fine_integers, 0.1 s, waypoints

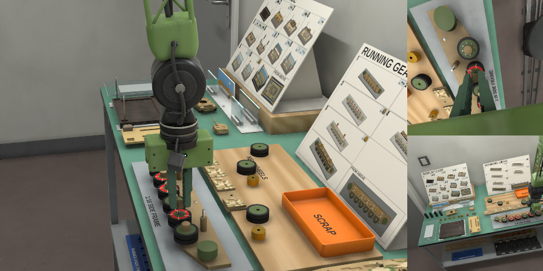R 764 -130 56, 0 0 -100, -100 3 0, 14. Base. Camera 559 -1020 580, 25 89 -39, 96 -27 0
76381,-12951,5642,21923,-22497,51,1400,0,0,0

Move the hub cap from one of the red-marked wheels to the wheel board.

84611,-20777,7006,21915,-22498,36,0,1,-57,-2
